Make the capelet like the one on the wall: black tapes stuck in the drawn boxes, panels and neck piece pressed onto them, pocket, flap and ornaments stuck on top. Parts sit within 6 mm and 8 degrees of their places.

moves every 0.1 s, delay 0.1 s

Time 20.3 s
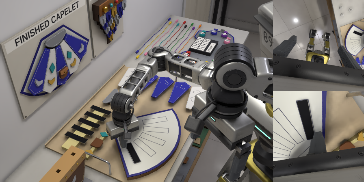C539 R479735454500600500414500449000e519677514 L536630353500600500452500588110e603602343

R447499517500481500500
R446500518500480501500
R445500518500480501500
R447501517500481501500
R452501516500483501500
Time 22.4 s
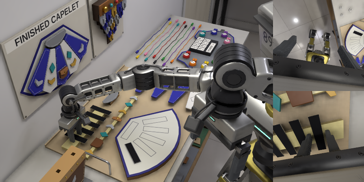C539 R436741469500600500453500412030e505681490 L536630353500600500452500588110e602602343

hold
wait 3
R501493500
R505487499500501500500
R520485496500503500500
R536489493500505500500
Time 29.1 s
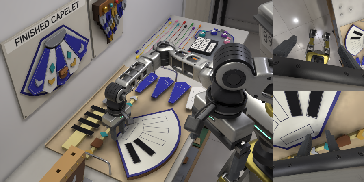C539 R472735468500600500438500422036e522675517 L536630353500600500452500588110e602602343

R442500520500490501500
R447501518500491500500
R455501516501493500500
R468501511501495501500
R480501506
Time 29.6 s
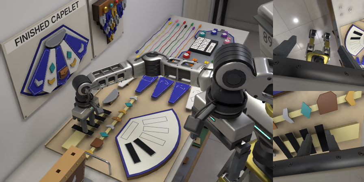C539 R447735477501600500450500413036e512678505 L536630353500600500452500588110e602602343

R490500503501499501500
R497500501
hold
hold
R500505500
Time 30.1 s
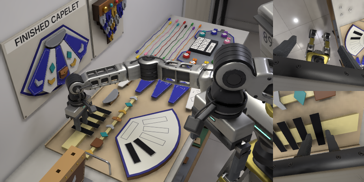C539 R441735479500600500453501412036e510678501 L536630353500600500452500588110e602602343

R500511500
R500512500
R500510500
R500507500
R500504500499500501500
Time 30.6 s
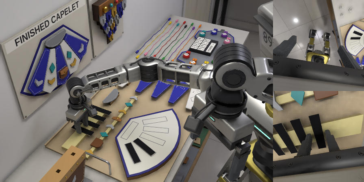C539 R441740479500600501453501412036e510680501 L536630353500600500452500588110e602602343

hold
R500500500500500500474
hold
hold
hold
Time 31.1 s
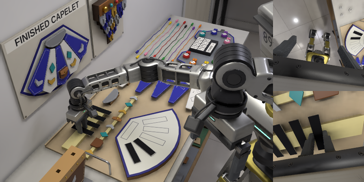C539 R441741479500600500453500412022e510680501 L536630353500600500452500588110e602602343

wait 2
R501494500
R504488500
R518485497
R533488494
R547493492
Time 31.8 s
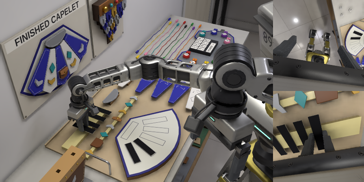C539 R447736478499600500453500412022e514678508 L536630353500600500452500588110e602602343

R555497490
R557500490
R557501490
R558501490
R558501489
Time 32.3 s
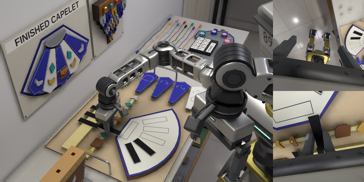C539 R476735472499600500453500412022e529672524 L536630353500600500452500588110e602602343

R558501489
R557501490
R552501491
R544502492
R531503494
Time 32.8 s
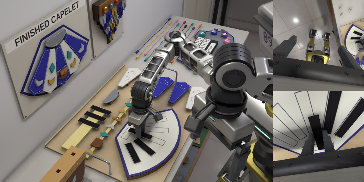C539 R503735467499600500453500412022e538667529 L536630353500600500452500588110e602602343

R519503497
R508502498
R502500499
hold
hold
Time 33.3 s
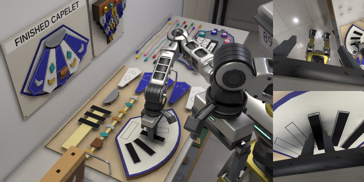C539 R513736465500600500453500412022e540665530 L536630353500600500452500588110e602602343

R500504500
R500507500
R500508500
R500506500
R500504500
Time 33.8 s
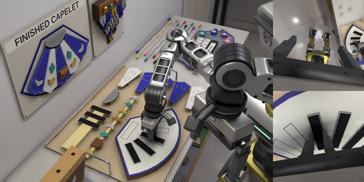C539 R513739465500600500453500412022e539666530 L536630353500600500452500588110e602602343

R500502500500500501510
R500501500500500501509
R500500500
hold
hold
R500497500
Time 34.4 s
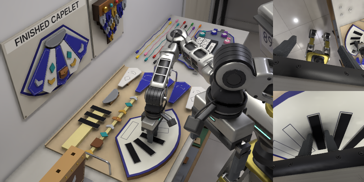C539 R513739465499600500453499412031e539666530 L536630353500600500452500588110e602602343

R500495500500499499500
hold
hold
R500500500
R500500500500500500468
hold
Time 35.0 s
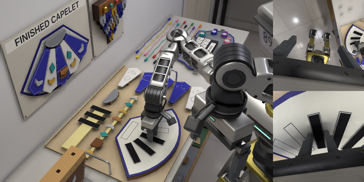C539 R513738465500600500453500412031e540666530 L536630353500600500452500588110e602602343

hold
hold
R500501500
R500502500
R500504500
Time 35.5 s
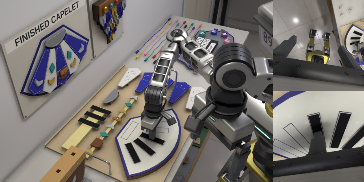C539 R513738465500600500453500412000e539666530 L536630353500600500452500588110e602602343

R500504500
R500501500
R500498500
R498497501
R495497503
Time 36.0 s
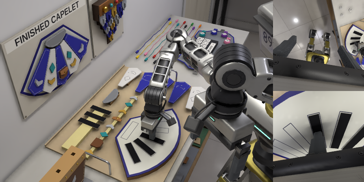C539 R512738466500600500453500412000e540666530 L536630353500600500452500588110e602602343

R494500503
R497502501
R499504500
R500504500
R500503500
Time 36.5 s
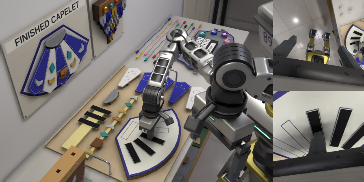C539 R511739466500600500453500412000e539666530 L536630353500600500452500588110e602602343

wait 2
R499497501
R494492502
R478489507
R462491513500500500536
R449496518
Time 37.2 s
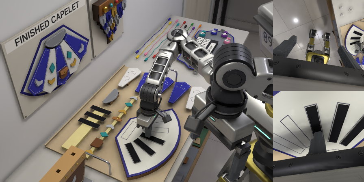C539 R504736469500600500453500412000e539666530 L536630353500600500452500588110e602602343

R442498520
R439499521
R439500521
R438500520
R439500520e472510477
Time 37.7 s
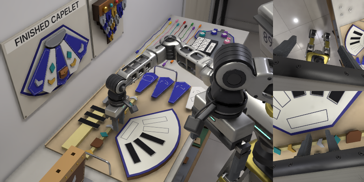C539 R472735480500600499453500412036e528673522 L536630353500600500452500588110e602602343

R445500519e474508475
R453499516
R468502511
R479501507
R490501503
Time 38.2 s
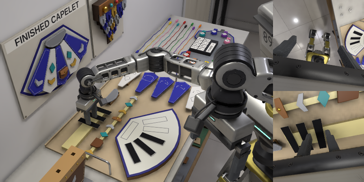C539 R448735489500600499453500412036e516677510 L536630353500600500452500588110e603602343

hold
hold
R500500501
R500501501
R500505500500501500500
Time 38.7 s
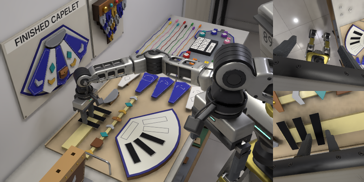C539 R446735489500600500453500412036e516677510 L536630353500600500452500588110e602602343

R500510500
R500512500
R500510500
R500507500
hold
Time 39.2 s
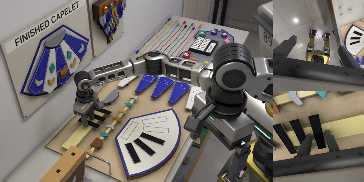C539 R447740489500600500453500412036e515678510 L536630353500600500452500588110e602602343

R500501500
R500500500500500500474
hold
hold
hold
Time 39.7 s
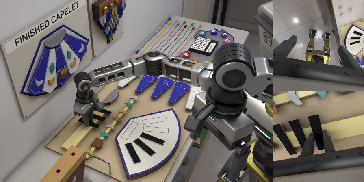C539 R447741489500600500453500412022e515679510 L536630353500600500452500588110e602602343

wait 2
R501493500
R506487499500499500500
R523485497500497500500
R542489494500494500500
R556494492500492500500
R564498491500491499500
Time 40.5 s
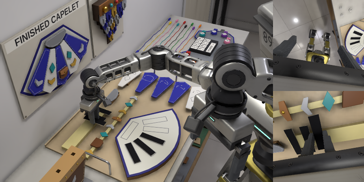C539 R459735487499600500458500409022e526673521 L536630353500600500452500588110e602602343

R568500490500490499500
R569501490499490499500
R569501490499491499500
R567501490500491499500e534483515
R561501491500491499500
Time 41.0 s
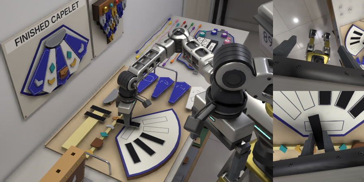C539 R496735482499600501475500403022e546662533 L536630353500600500452500588110e602601343

R552501492499492499500
R538503495500495499500
R522503496500497499500
R510502498
hold
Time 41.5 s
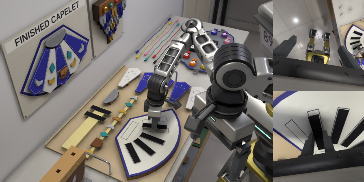C539 R517736478500600500486500401022e555657535 L536630353500600500452500588110e603601343

hold
hold
R499504500
R500508500
R500508500
